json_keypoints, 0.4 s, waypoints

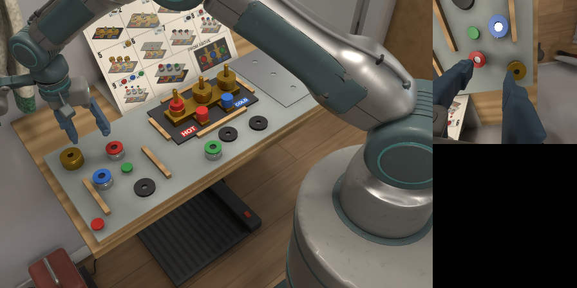R 590 367 105, 0 -1 -100, 39 92 -1, 58. Camera -152 469 773, 57 -38 -73, -58 -81 -4
{"arm": {"points": [589.8, 368.0, 225.3, 574.7, 330.7, 105.6, 605.5, 402.9, 105.0]}}

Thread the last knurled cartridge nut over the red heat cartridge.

{"arm": {"points": [597.6, 427.7, 195.9, 601.6, 388.5, 76.0, 595.4, 466.7, 75.9]}}
